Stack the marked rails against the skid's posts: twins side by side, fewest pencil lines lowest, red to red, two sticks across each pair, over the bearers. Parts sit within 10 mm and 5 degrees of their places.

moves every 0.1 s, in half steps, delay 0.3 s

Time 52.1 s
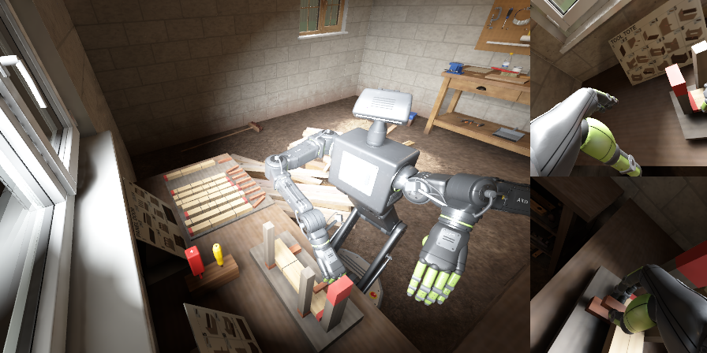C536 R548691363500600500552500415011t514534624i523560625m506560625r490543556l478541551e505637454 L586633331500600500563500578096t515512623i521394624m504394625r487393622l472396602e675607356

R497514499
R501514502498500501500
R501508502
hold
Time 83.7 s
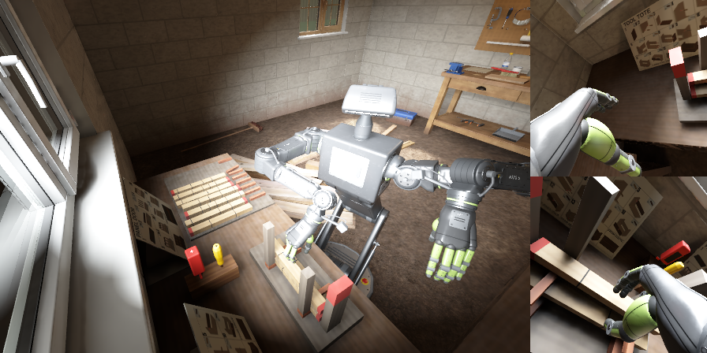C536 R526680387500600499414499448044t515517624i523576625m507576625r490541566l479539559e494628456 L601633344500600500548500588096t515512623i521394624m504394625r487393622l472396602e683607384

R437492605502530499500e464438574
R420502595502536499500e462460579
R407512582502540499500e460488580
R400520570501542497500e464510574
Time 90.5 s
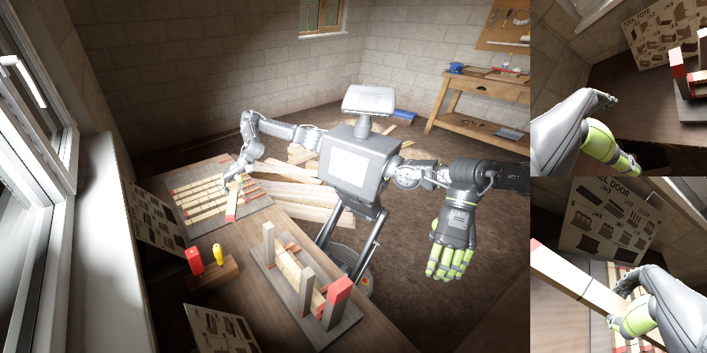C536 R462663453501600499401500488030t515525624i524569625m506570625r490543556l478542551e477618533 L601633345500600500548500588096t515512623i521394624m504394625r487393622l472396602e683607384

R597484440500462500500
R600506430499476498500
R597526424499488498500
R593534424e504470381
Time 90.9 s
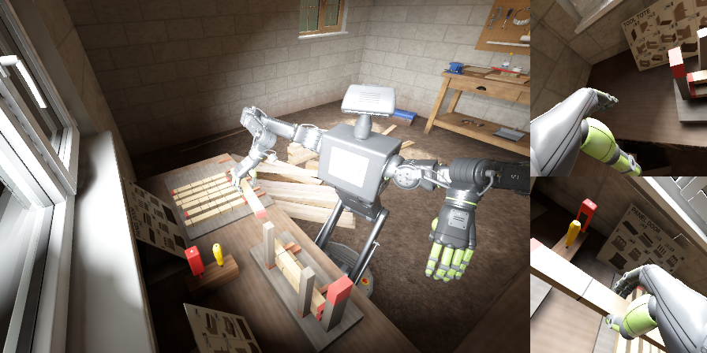C536 R477655445500600500410500456030t515525624i524569625m506570625r490543556l478542551e478614532 L601633345500600500548500588096t515512623i521394624m504394625r487393622l472396602e683607384

R590540423e513474371
R588540422e522488367
R587542420e532500366
R583542419e541508371
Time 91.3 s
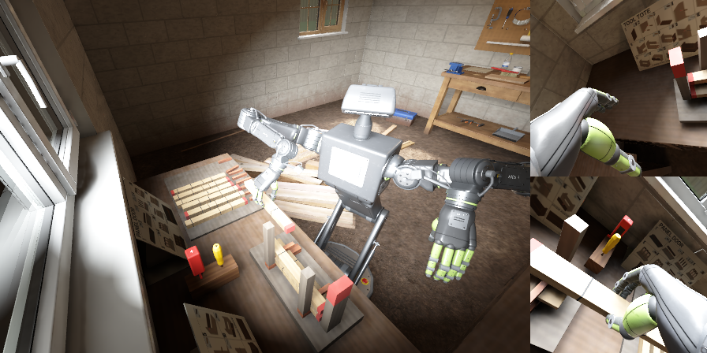C536 R498662428500600500414500448030t515525624i524569625m506569625r490543556l478542551e477608510 L601633344500600500548500588096t515512623i521394624m504394625r487393622l472396602e683607384

R581542420e551516376
R580544418e558522384
R576544418e565528394
R568540425498498501500e566530409
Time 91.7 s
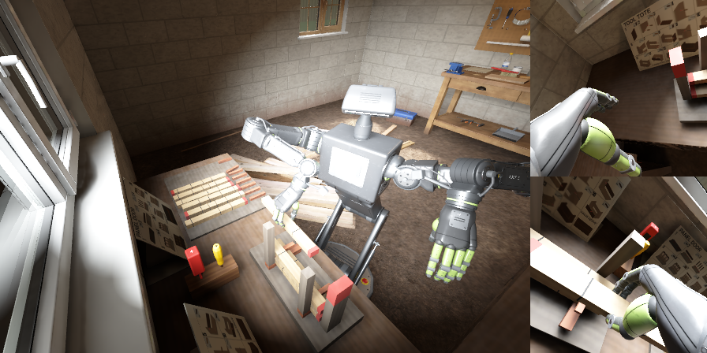C536 R517672410501600500414501449030t515525624i524569625m506569625r490543556l478542551e484607481 L601633344500600500548500588096t515512623i521394624m504394625r487393622l472396602e683607384

R551530444e550526436
R533516464e537518458
R514506486
hold
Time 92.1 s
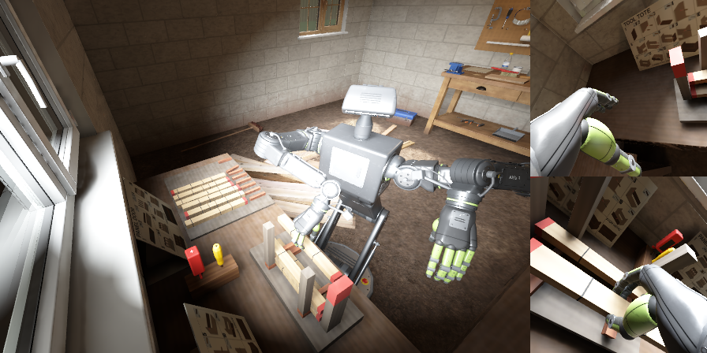C536 R533681393500600500414501448030t515525624i524569625m506569625r490543556l478542551e497613458 L601633344500600500548500588096t515512623i521394624m504394625r487393622l472396602e683607384

hold
hold
hold
R501496502
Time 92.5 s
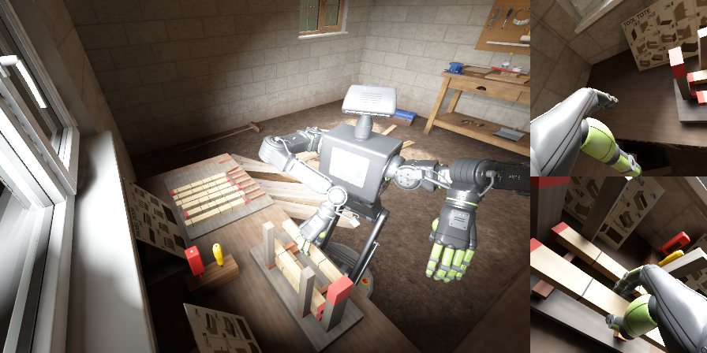C536 R536683389501600500414500448030t515525624i524569625m506569625r490543556l478542551e502615453 L601633344500600500548500588096t515512623i521394624m504394625r487393622l472396602e683607384

R495500493
R484508476
R480518471
R485522478
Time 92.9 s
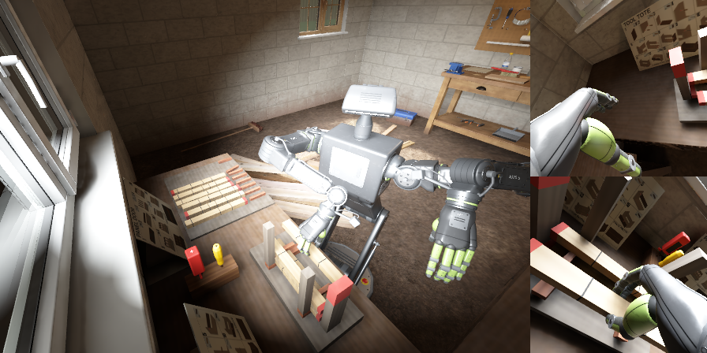C536 R536683389501600500414500448030t515525624i524569625m506569625r490543556l478542551e502615453 L601633344500600500548500588096t515512623i521394624m504394625r487393622l472396602e683607384

R492520490
R497516499
R499510503
R500504504
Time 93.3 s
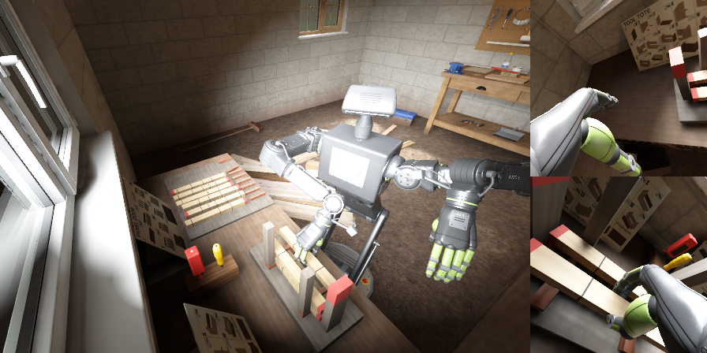C536 R532688383501600500414501448030t515525624i524569625m506569625r490543556l478542551e502619451 L601633344500600500548500588096t515512623i521394624m504394625r487393622l472396602e683607384

hold
hold
Rt502530489i498484495m500485495
Rt501511498i499494499m500495499
Rt500499500i500501500m500501500
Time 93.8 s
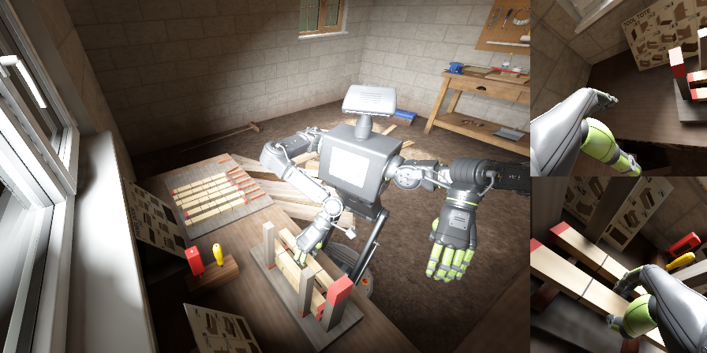C536 R532690383501600499414500448030t515525624i524569625m506569625r490543556l478542551e502621451 L601633344500600500548500588096t515512623i521394624m504394625r487393622l472396602e683607384

R501498502t500497500i500503500m499503500
Rt500496500i500505500m500505500
R501498504499500503500t500494500i500506500m500506500r500498504l500500503
R502492506490500519500t500496500i500503500m500503500l500499503e511506489
R504484505481500533500t500499500i500499500m500499500r500498507l501498506e517516483
R508484505477498536500i500498500m500498500e518530480
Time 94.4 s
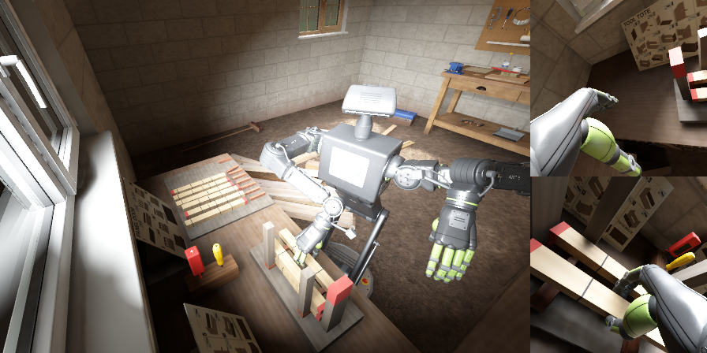C536 R532690383501600500414500448036t515521624i524573625m506573625r490543556l478542551e502621451 L601633344500600500548500588096t515512623i521394624m504394625r487393622l472396602e683607384

R503488503479498534500r500500504l500500503e516540481
R490492497485500523500t500501500r500500502l500500502e506540489
R477496490492502512500r500500502l500500502e494534500
R469498486496500506500r500500502l501499502e486530508
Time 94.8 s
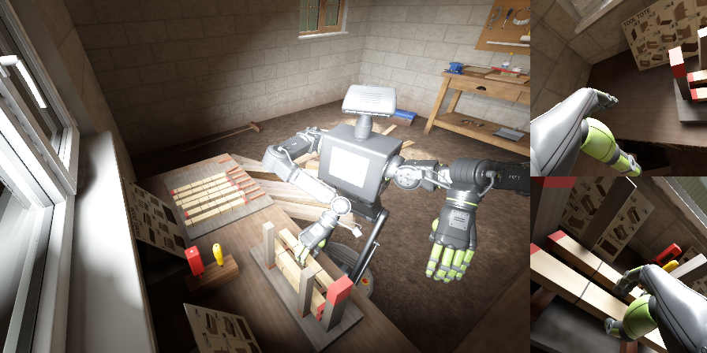C536 R532688383481598488417478449041t515518624i524574625m506575625r490541562l479540557e505624448 L601633344500600500548500588096t515512623i521394624m504394625r487393622l472396602e683607384

R471498485e488532507
R479498491t500502500e489528506
R488500496e498518501
Re500508500
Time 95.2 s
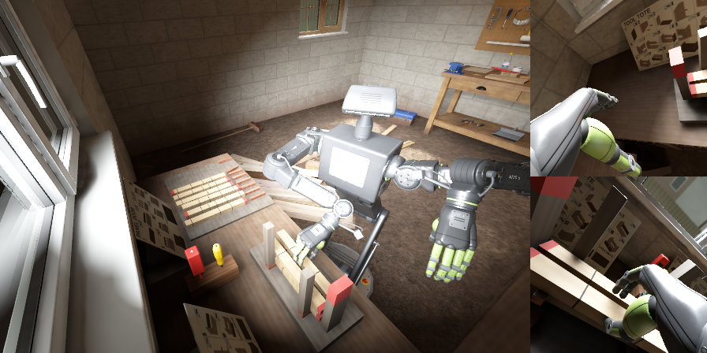C536 R528687381470594481420465452041t515518624i524574625m506574625r490541565l479539559e504631448 L601633344500600500548500588096t515512623i521394624m504394625r487393622l472396602e683607384

Rt500503500
hold
hold
R517484517500506500500t500502500i500495500m500495500e507518495
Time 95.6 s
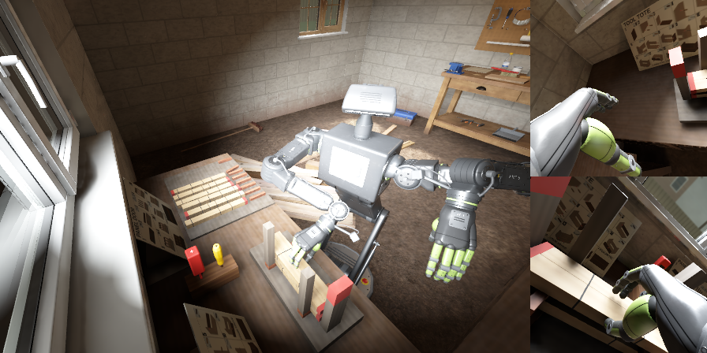C536 R525687379470593481420464451041t515518624i524574625m506574625r490541566l479539560e502635449 L601633344500600500548500588096t515512623i521394624m504394625r487393622l472396602e683607384

R532470535499510498500t500501500e512524491
R528464556499514496500i500495500m500495500e503500497
R504464571499516496500t500501500e487450511
R462472581499518496500t501512498i499495499m500495498r500500499l500500499e469420531
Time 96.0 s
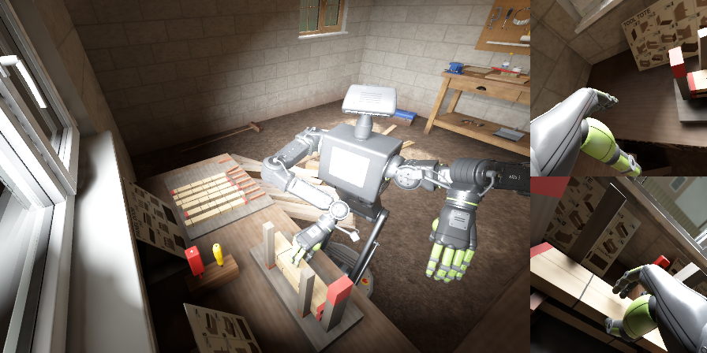C536 R527685381470594482419465454037t515520625i524572625m506572625r490541566l479539560e503638448 L601633344500600500548500588096t515512623i521394624m504394625r487393622l472396602e683607384

R423484585500522494500t500505500i500497500m500497500r500499500l499500500e453406556
R402492585500524494500t500505500l500500501e449404573
R395496585500524494500t500504500i500498500m500498500l501500500e452418582
R397494584500522494500t502519494i499490497m500491496r500501498l501501498e463420587
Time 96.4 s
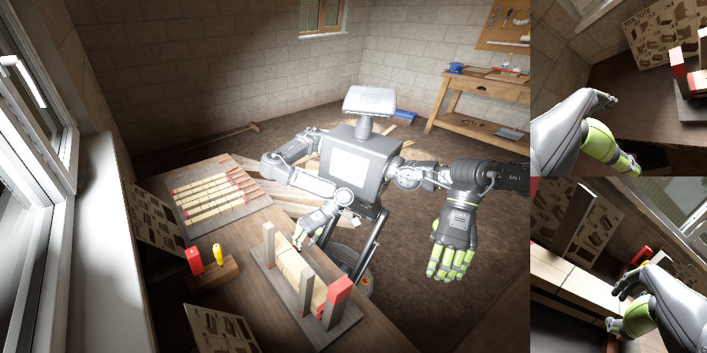C536 R527679393470594483414466462031t515522624i524568625m506568625r490541566l479539559e499629452 L601633344499600500548500588096t515512623i521394624m504394625r487393622l472396602e683607384

R399494583500522494500t500504499i500498499m500498499r500501500l500500499e462444591
R401494583500522496500t499496501i500503501m500503501r500500501l500500501e456478598
R401496583500522496500e456498603
R401496583500522494500l500500501e463504606
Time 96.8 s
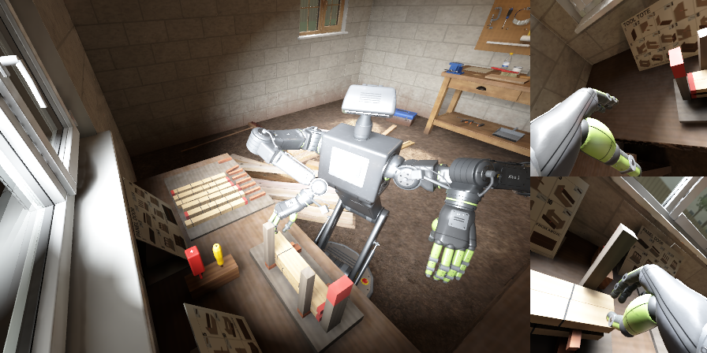C536 R505679411472595487407470478016t516532623i523563625m506563624r490540565l479539559e489611469 L601633344500600500548500588096t515512623i521394624m504394625r487393622l472396602e683607384

R402496586500524494500e464516614
R406498589498524494500
R409500592499524496500
R412500595500524496500
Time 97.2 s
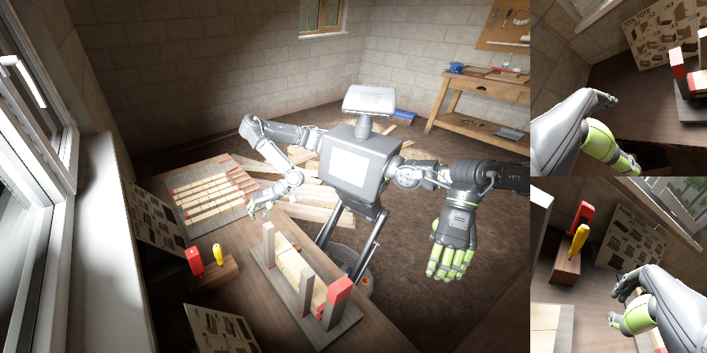C536 R480678431475597491403475496023t515528624i523566626m506566625r490540566l479539560e477609499 L601633344500600500548500588096t515512623i521394624m504394625r487393622l472396602e684607384

R415502597500526494500e503522608
R420504599498526494500e511526601
R423504600498526494500e514544598
R425506606500526494500
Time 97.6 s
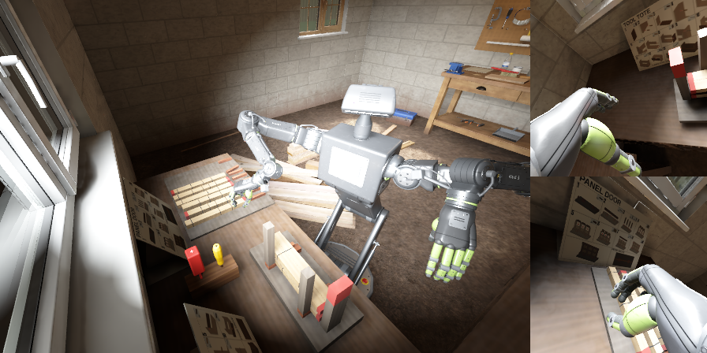C536 R463678448478597495403479511023t515528624i523566626m506566625r490540566l479539560e475614518 L601633344500600500548500588096t515512623i521394624m504394625r487393622l472396602e684607384

R428508609500528494500
R432508609498528494500
R437508610498528494500
R440508613500528494500
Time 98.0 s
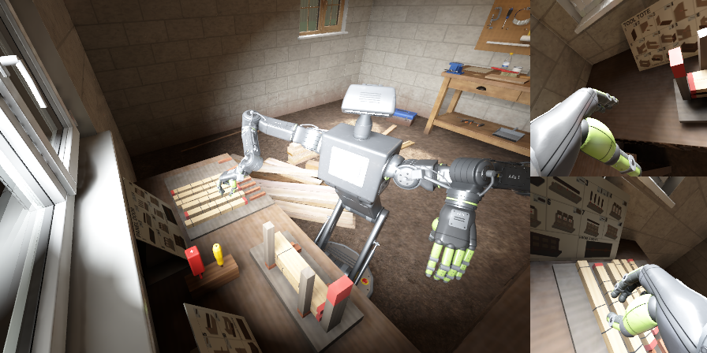C536 R446679470483598497406484530023t515528624i523566626m506566625r490540566l479539560e478622539 L601633345500600500548500588096t515512623i521394624m504394625r487393622l472396602e684607384

R443510616500528496500
R449512618500526496500
R455514618498524494500
R462514619499524496500
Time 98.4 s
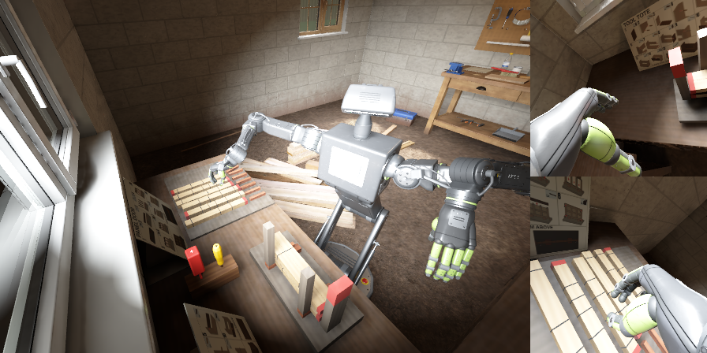C536 R430682497488599499415490552023t515528624i523566626m506566625r490540566l479539560e486633557 L601633345500600500548500588096t515512623i521394624m504394625r487393622l472396602e684607384

R467516622500524496500
R473516621500520496500
R480518623499518496500e536530531
R488520626499518498500e537534531
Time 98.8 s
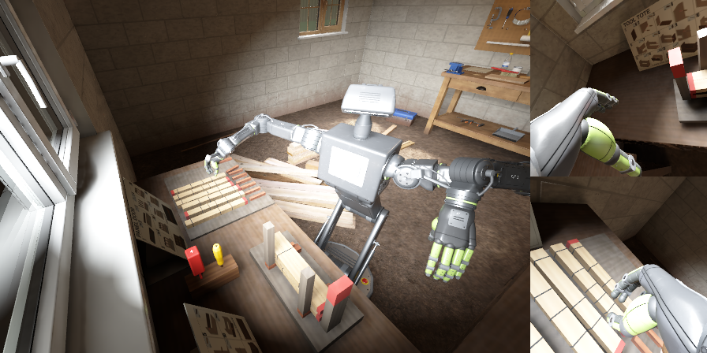C536 R421685520492600500424494565023t515528624i523566626m506566625r490540566l479539560e492637564 L601633345500600500548500588096t515512623i521394624m504394625r487393622l472396602e684607384

R494522624501516497500
R500522624501514497500
R504524623499512498500
R508524621499512498500
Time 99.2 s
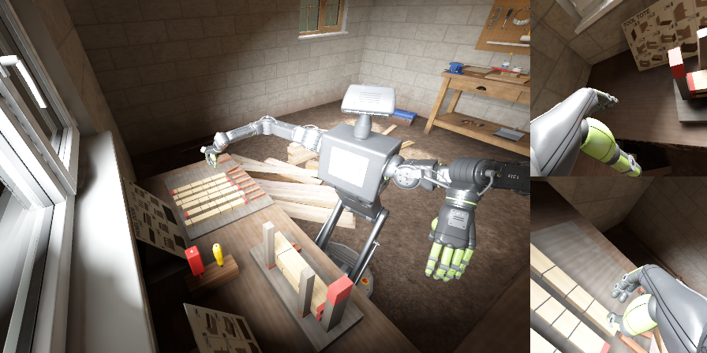C536 R416690547495600499434497575023t515528624i523566626m506566625r490540566l479539560e499644571 L601633345500600500548500588096t515512623i521394624m504394625r487393622l472396602e683607384

R508524621501512497500e524518512
R507528613501512497500
R505532599501510497500
R503534565502508499500
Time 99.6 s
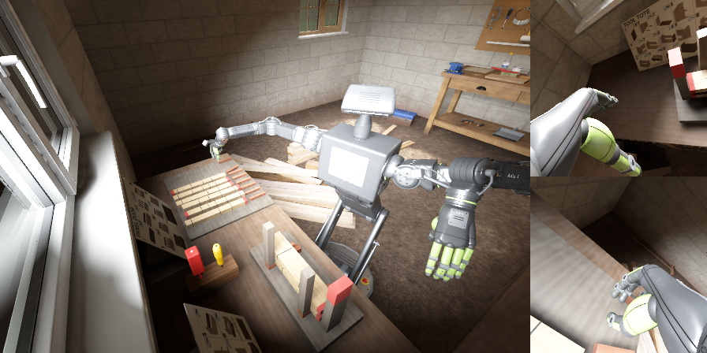C536 R416695574498600499442499581023t515528624i523566626m506566625r490540566l479539560e506647576 L601632345500600500548500588096t515512623i521394624m504394625r487393622l472396602e683607384

R502530529500506500500
R500516506
hold
hold
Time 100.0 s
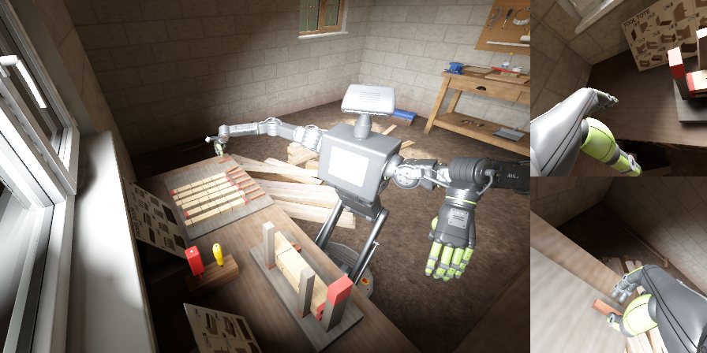C536 R417703596500600499448501586023t515528624i523566626m506566625r490540566l479539560e507649576 L601632345500600500548500588096t515512623i521394624m504394625r487393622l472396602e683607384

hold
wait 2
R500498496
R500498494
hold
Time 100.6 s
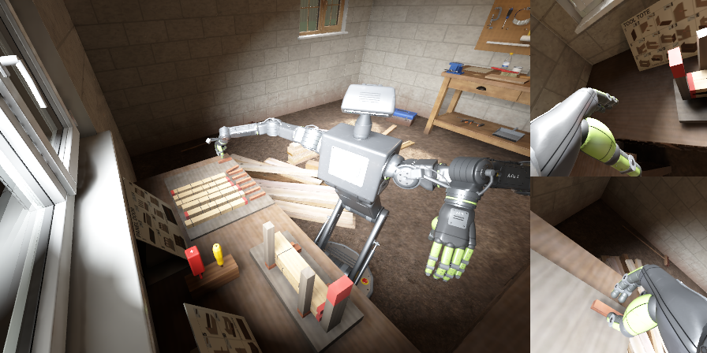C536 R417705597500600499449501586023t515528624i523566626m506566625r490540566l479539560e507649576 L601632345500600500548500588096t515512623i521394624m504394625r487393622l472396602e683607384

hold
R501496497
hold
R500504500
R497516503503498501500
R497524503
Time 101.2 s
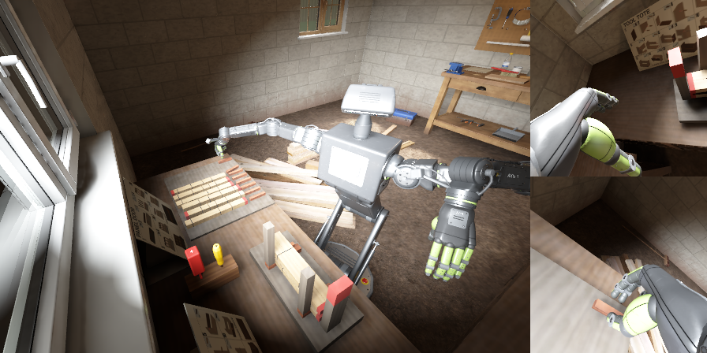C536 R417705596500600499449501586023t515528624i523566626m506566625r490540566l479539560e507649576 L601632345500600500548500588096t515512623i521394624m504394625r487393622l472396602e683607384

R498526501
R500524500
R502522499
R501518497
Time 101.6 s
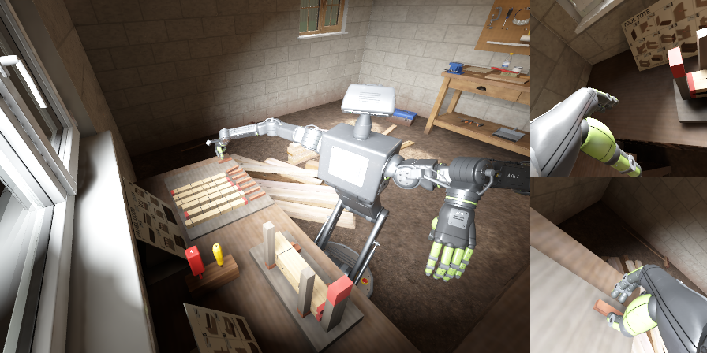C536 R417709597500600500449500586023t515528624i523566626m506566625r490540566l479539560e506649575 L601632345500600500548500588096t515512623i521394624m504394625r487393622l472396602e683607384

R499514498
R499508498
hold
hold
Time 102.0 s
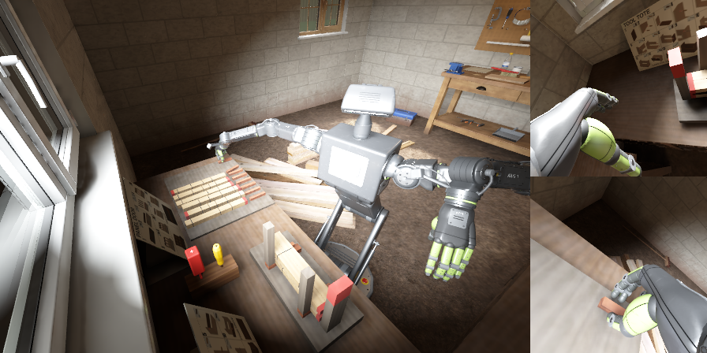C536 R417714597500600500449500586023t515528624i523566626m506566625r490540566l479539560e505649575 L601632345500600500548500588096t515512623i521394624m504394625r487393622l472396602e683607384

hold
Rt500505500i500494500m500496500
R502498499
Ri500494500m500495500
Rt500504500i500496500m500495500
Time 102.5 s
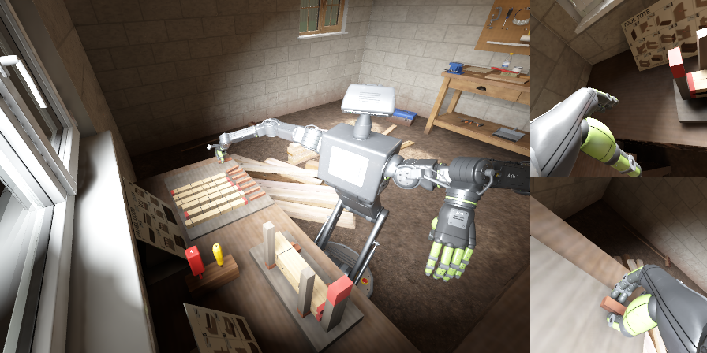C536 R416716597499600500449500586023t515528624i523566626m506566625r490540566l479539560e504649574 L601632345500600500548500588096t515512623i521394624m504394625r487393622l472396602e683607384

Rt500499500i500499499m500495500
Rt501504499i500497499m500499500
Rt501510497i499494498m500498498r500500498l500500498
R501494497t502517495i499492498m500496497r500500497l501500497
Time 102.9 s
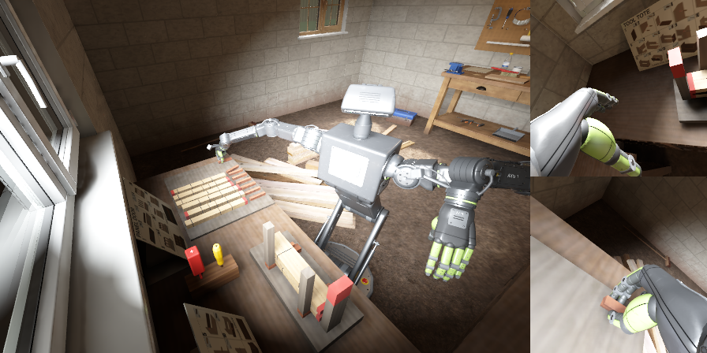C536 R416716597499600500449500586014t515532625i524560626m506561625r490540566l479539560e505649574 L601632345500600500548500588096t515512623i521394624m504394625r487393622l472396602e683607384

R501468497m500495497
R500438496500498500500i498491497m500493497r500500497l501501497e514504510
R503428486500494500500t502515495i498491497m499493497r500500497e517508511
R507434474500490500500l500500498
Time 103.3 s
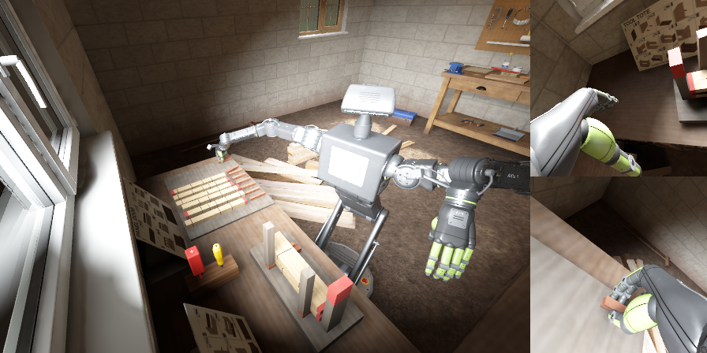C536 R416715597500600500449500586012t515533624i524559626m506560625r490540564l479539558e505649574 L601632345500600500548500588096t515512623i521394624m504394625r487393622l472396602e683607384

R514450447500480500500r500500497l500500498
R521468421500468500500
R525472398500458500500r500500497l500501498
R531472384500452500500
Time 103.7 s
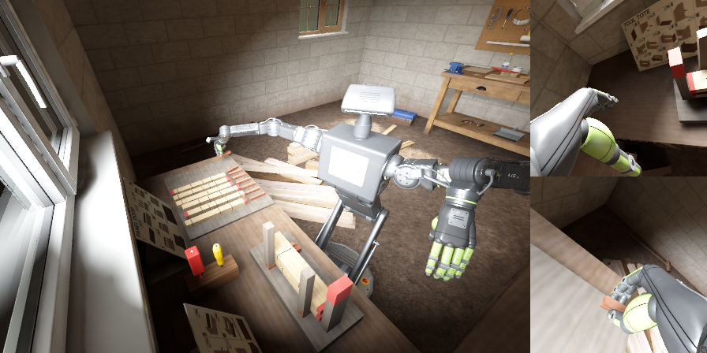C536 R417701593499600500443500582011t515534624i524559626m506560625r491540561l479540555e508650577 L601632345500600500548500588096t515512623i521394624m504394625r487393622l472396602e683607384

R532472376499450498500r499501498l500501498e523508510
R532472376499448498500e515510505
R530472377497448499500e507506502
R530472375497448499500r500501499l500501499
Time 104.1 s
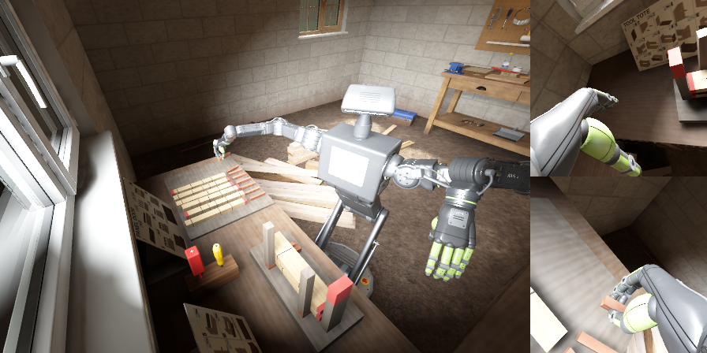C536 R424694568499600501418499557011t515534624i524559626m506560625r490540558l479541553e517652581 L601632345500600500548500588096t515512623i521394624m504394625r487393622l472396602e683607384

R530474377497450499500
R532474376499450498500e483494494
R530472377499450498500r500502499e475492490
R531472379497450499500e469488486
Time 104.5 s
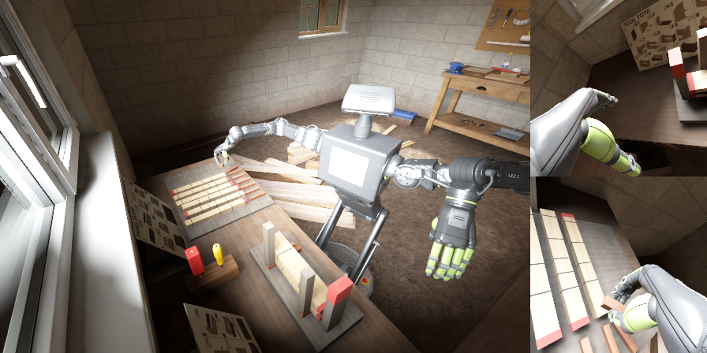C536 R430689545499600500404499527011t515534624i524559626m506560625r490541557l478542552e518652582 L601632345500600500548500588096t515512623i521394624m504394625r487393622l472396602e683607384

R531470379497448499500e463484482
R529472380500450500500e455478477
R534472380500450500500e451474472
R539476383497448499500e455474472
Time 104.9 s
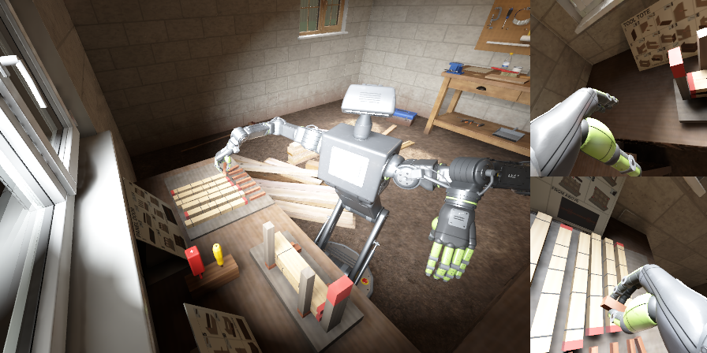C536 R437683519499600500401499489011t515534624i524559626m506560625r490543556l478542551e513650579 L601632345500600500548500588096t515512623i521394624m504394625r487393622l472396602e683607384

R546476384497448499500e453472467
R551480386500448500500e452468463
R558482388500446500500e452468458
R564484392497446499500
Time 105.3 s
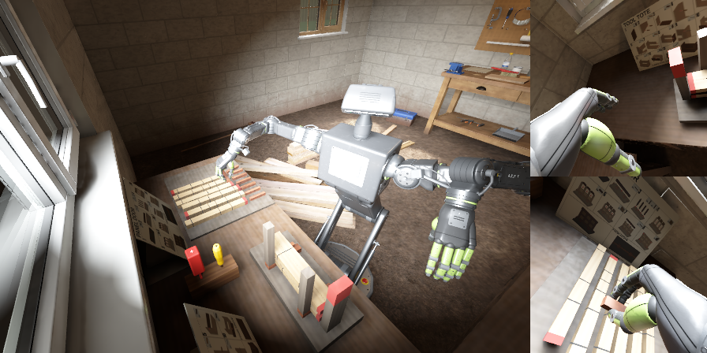C536 R447677490499600499414499448011t515534624i524559626m506560625r490543556l478542551e500643572 L601632345500600500548500588096t515512623i521394624m504394625r487393622l472396602e684607384

R570488398497448499500
R576490401498448501500
R581494405500448500500
R585498410499448498500
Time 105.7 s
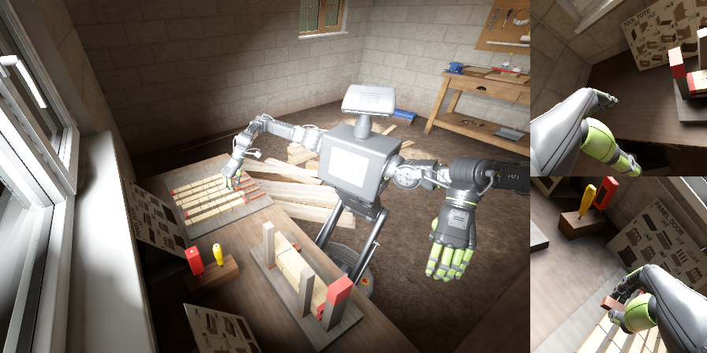C536 R459674470500600499438499422011t515534624i524559626m506560625r490543556l478542551e492637564 L601633345500600500548500588096t515512623i521394624m504394625r487393622l472396602e683607384

R591500414499448498500
R593502419497450499500e467464425
R596502421497450499500
R596502421498452501500
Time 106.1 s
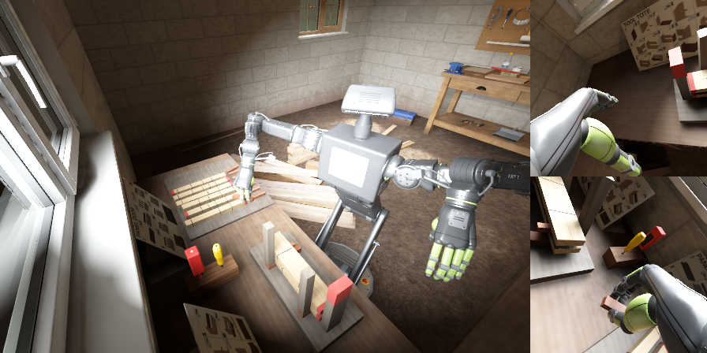C536 R477674449500600500473500404011t515534624i524559626m506560625r490543556l478542551e483629551 L601633345500600500548500588096t515512623i521394624m504394625r487393622l472396602e683607384

R595506419500456500500
R595506417499460498500e484474386
R590504416497464499500
R589502413498466501500
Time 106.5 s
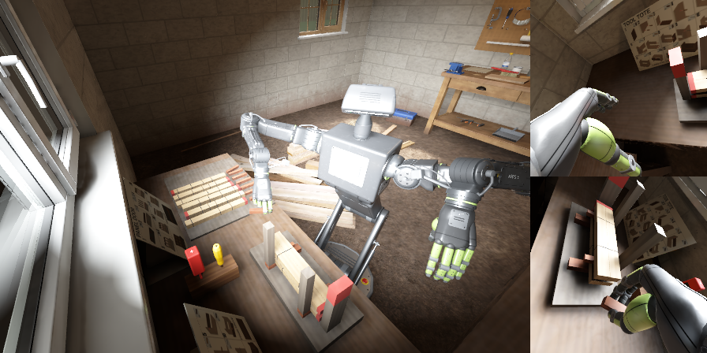C536 R500675429500600500513500401011t515534624i524559626m506560625r490543556l478542551e475621526 L601633345500600500548500588096t515512623i521394624m504394625r487393622l472396602e684607384

R585504410498470501500e512492374
R581504409497476499500e522494378
R578504408499480498500e532500381
R576504407498484501500
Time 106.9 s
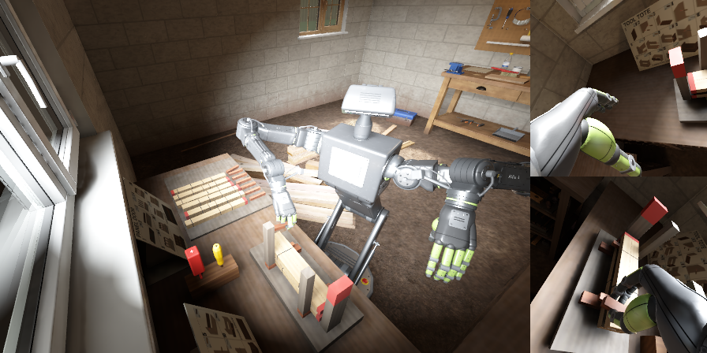C536 R520676410500600500539500408011t515534624i524559626m506560625r490543556l478542551e475617498 L601633344500600500548500588096t515512623i521394624m504394625r487393622l472396602e683607384

R574504403498488501500
R569502401498492501500
R566504402e567512400
R558504410e569512412
